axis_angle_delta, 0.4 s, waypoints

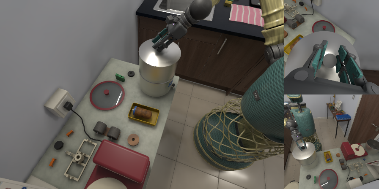R 756 -136 332, 66 8 -74, 13 -99 0, 32. Camera 784 465 805, 4 -53 -85, -100 -9 0

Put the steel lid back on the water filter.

position: -0.1 0.0 0.2; rotation: 0.39 0.31 -0.86 0.1; gripper: 6.4
